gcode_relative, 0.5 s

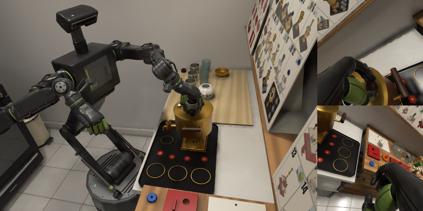R 392 -302 256, 0 0 -100, 100 0 0, 8, tips 17 31 106, 18 64 108, 7 43 74, -10 41 66, -22 39 60. L 649 -17 250, -1 0 -100, -86 -51 1, 20, tips 15 -30 124, 24 -63 125, 6 -67 126, -9 -40 64, -21 -39 58. Base. Camera 1024 -708 827, -51 65 -56, 83 55 -12

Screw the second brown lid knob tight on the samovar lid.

T1 G91 G1 X-0.1 Y1.0 Z0.3 A0.0 B0.0 C0.0 S7.7
T2 G91 G1 X-1.9 Y1.0 Z-0.6 A-0.6 B0.5 C-52.6 S4.1
T2 M100 (ring) -0.9 0.1 -4.1
T2 M100 (little) -0.3 -1.1 -2.9
